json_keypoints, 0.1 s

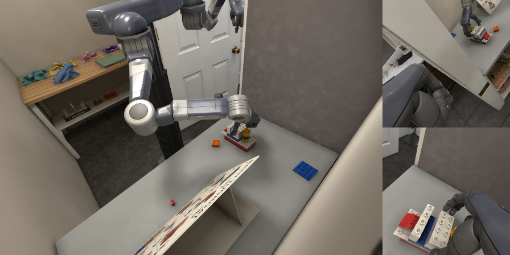R 477 -128 91, -19 5 -98, 30 96 -1, 72, tips 15 3 124, 24 90 125, 7 90 125, -10 41 62, -22 40 57. L 282 301 349, 1 0 -100, -77 64 0, 0, tips 21 -44 80, 17 -48 125, 6 -43 75, -10 -41 66, -23 -38 59. Base. Camera 649 -700 651, -45 58 -67, 85 51 -13
{"right": {"points": [500.6, -134.4, 208.1, 463.9, -171.9, 90.8, 491.0, -84.1, 90.2], "thumb": [14.7, 2.8, 124.3], "index": [23.8, 89.6, 125.1], "middle": [6.6, 89.7, 125.4], "ring": [-10.3, 41.0, 62.2], "little": [-22.0, 39.5, 56.6]}, "left": {"points": [281.5, 300.6, 469.0, 274.5, 307.1, 349.0, 289.9, 294.3, 349.1], "thumb": [21.0, -43.9, 80.3], "index": [17.1, -48.3, 124.7], "middle": [6.1, -43.5, 74.7], "ring": [-10.4, -40.6, 65.8], "little": [-22.6, -38.4, 59.4]}, "base": [0.0, 0.0, 0.000]}

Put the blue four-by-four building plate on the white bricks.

{"right": {"points": [500.8, -135.1, 217.6, 464.2, -172.2, 100.3, 491.2, -85.3, 99.7], "thumb": [14.9, 4.0, 124.1], "middle": [6.7, 89.6, 125.5], "ring": [-10.3, 41.0, 64.2], "little": [-21.6, 39.7, 57.8]}, "left": {"points": [281.5, 300.8, 468.8, 274.5, 307.3, 348.8, 289.9, 294.4, 348.9], "thumb": [21.8, -44.7, 80.7], "index": [16.9, -48.3, 125.0], "middle": [6.0, -43.2, 74.8], "ring": [-10.4, -40.4, 66.1], "little": [-22.5, -38.4, 59.3]}, "base": [0.1, 0.1, 0.000]}
